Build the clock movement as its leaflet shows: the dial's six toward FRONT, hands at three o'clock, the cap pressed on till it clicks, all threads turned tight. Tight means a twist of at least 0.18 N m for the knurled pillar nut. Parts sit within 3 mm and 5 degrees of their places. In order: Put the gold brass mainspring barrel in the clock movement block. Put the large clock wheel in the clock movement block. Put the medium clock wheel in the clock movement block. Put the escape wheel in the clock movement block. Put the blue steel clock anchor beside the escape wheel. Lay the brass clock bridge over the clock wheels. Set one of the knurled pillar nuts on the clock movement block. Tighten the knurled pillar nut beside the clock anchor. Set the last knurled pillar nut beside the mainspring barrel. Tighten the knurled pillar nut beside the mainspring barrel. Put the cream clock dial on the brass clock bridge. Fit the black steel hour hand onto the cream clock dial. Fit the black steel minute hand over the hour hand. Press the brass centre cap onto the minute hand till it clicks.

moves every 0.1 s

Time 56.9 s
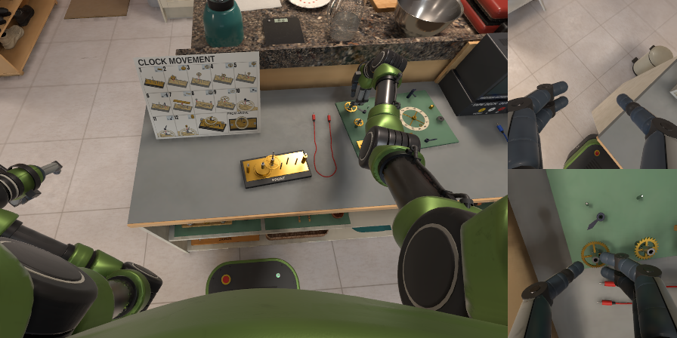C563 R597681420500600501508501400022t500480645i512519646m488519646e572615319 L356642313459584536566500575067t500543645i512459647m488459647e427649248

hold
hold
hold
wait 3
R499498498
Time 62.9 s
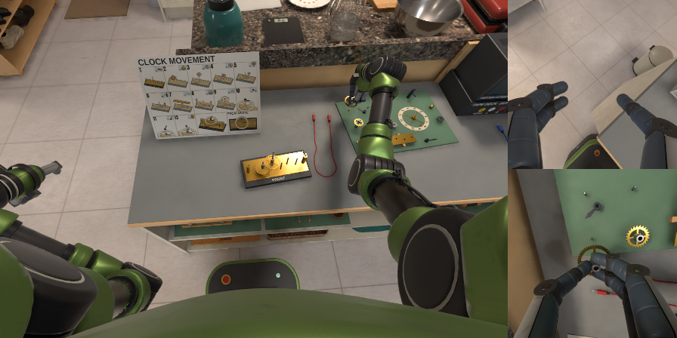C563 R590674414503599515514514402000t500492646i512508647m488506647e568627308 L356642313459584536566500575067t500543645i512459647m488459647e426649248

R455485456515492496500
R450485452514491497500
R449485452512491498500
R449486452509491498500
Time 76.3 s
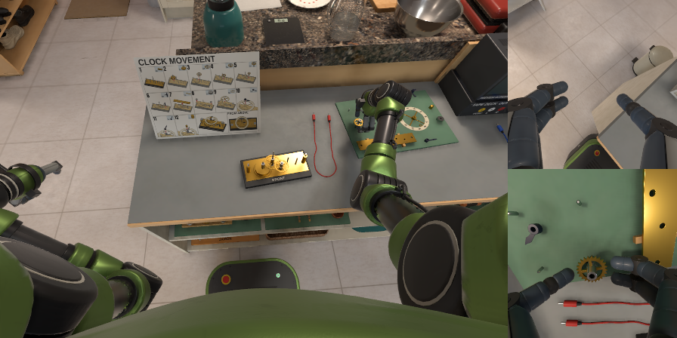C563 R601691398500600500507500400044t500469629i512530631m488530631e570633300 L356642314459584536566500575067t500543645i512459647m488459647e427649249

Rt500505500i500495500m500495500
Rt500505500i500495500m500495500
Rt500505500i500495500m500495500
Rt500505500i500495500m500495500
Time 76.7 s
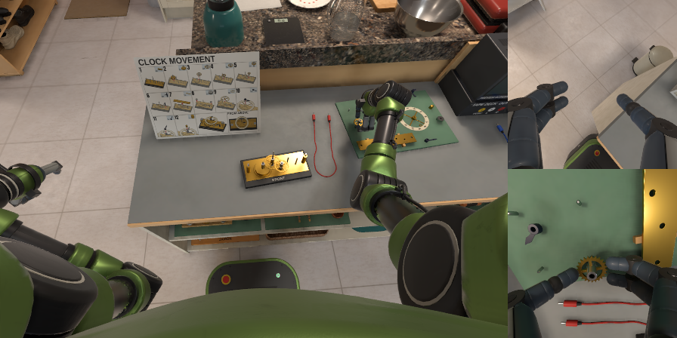C563 R601691398500600500507500400033t500475629i512525631m488525631e570633300 L356642314459584536566500575067t500543645i512459647m488459647e427649249

Rt500505500i500495500m500495500
Rt500505500i500495500m500495500
Rt500499500i500498500m500495500
R500500499t500501499m500499499
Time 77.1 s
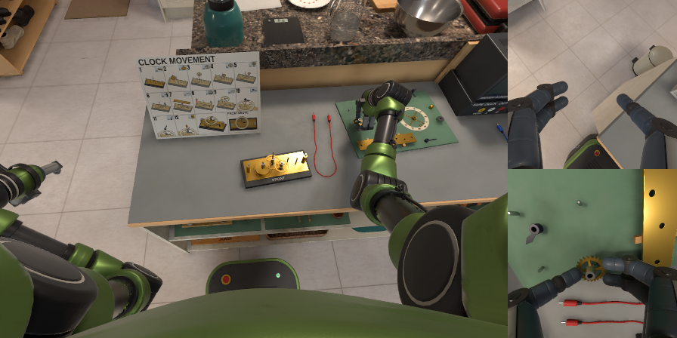C563 R601691398500600500507500400024t500478629i512520631m488519631e570633300 L356642314459584536566500575067t500543645i512459647m488459647e427649249

Rt500502499i500499499m500499499
Rt500506498i500497498m500498498
R500499499i500497499
Rt500504499m500497499
R500498499
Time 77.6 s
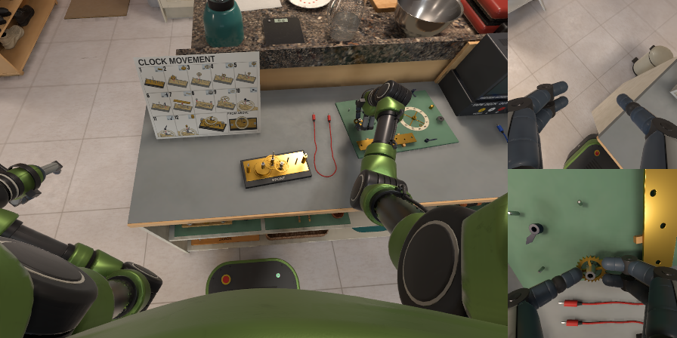C563 R601691398500600500507500400023t500479629i512520630m488519630e570633300 L356642313459584536566500575067t500543645i512459647m488459647e427649249

R500497499
R500495499
R500494499
R500493499
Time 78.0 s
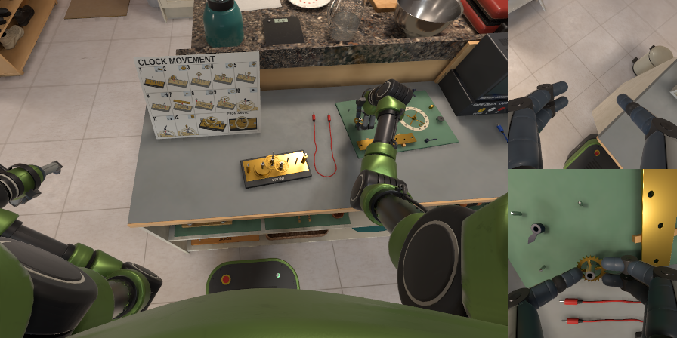C563 R601690398500600500507500400023t500479629i512520631m488519630e570633300 L356642313459584536566500575067t500543645i512459647m488459647e427649249

R500492499
R500490499
R500489499
R500486499
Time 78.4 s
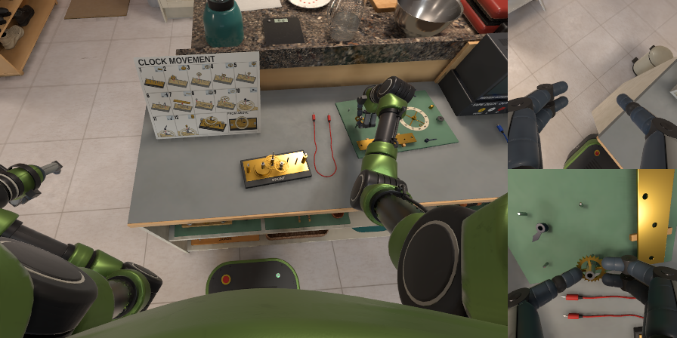C563 R601687398500600500507500400023t500479629i512520631m488519630e570633300 L356642313459584536566500575067t500543645i512459647m488459647e427649249

R500485499
R500487499
R500491499
hold
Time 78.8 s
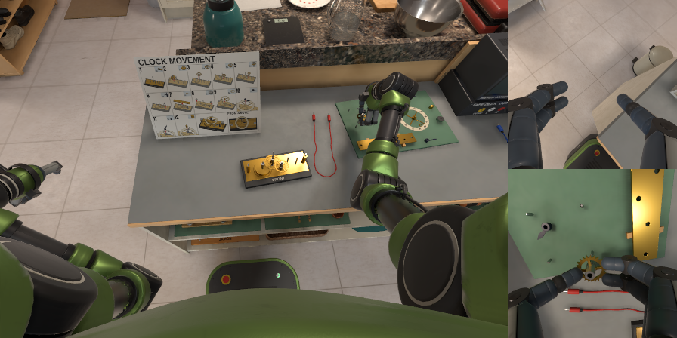C563 R601683398500600500507500400023t500479629i512520631m488519630e570633300 L356642314459584536566500575067t500543645i512459647m488459647e427649249

hold
hold
R495494496504498500500
R488489491508496499500
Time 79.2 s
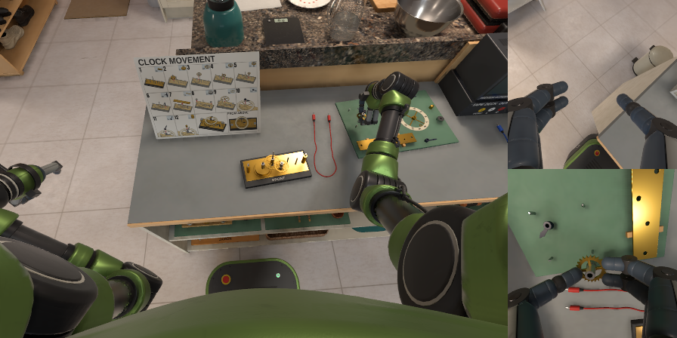C563 R600682398500600503508503400023t500479629i512520631m488519630e570633299 L356642313459584536566500575067t500543645i512459647m488459647e427649248

R475487484511495498500
R463488477512494498500
R451489471512494499500
R445490466512493499500t500505498
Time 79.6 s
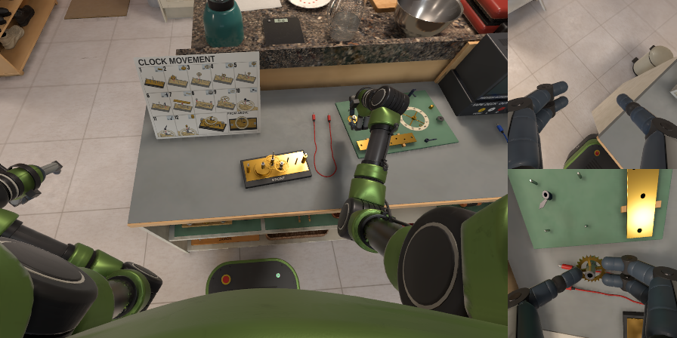C563 R589678392502599515514515402023t500479629i512520631m488519630e562642285 L356642313459584536566500575067t500543645i512459647m488459647e427649249

R440490464511493499500
R439490464509493500500
R438490464505493500500
R438491464502492500500
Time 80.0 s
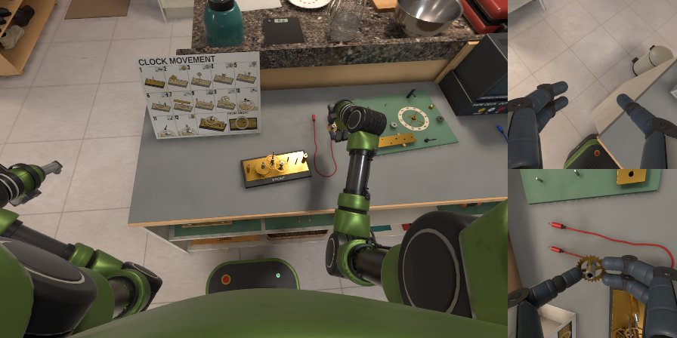C563 R564674378501596527524526406023t500479629i512520631m488519630e553648267 L356642314459584536566500575067t500543645i512459647m488459647e427649249

R438491464499492500500
R439491464497492501500
R440491465494492501500
R443493466492493501500
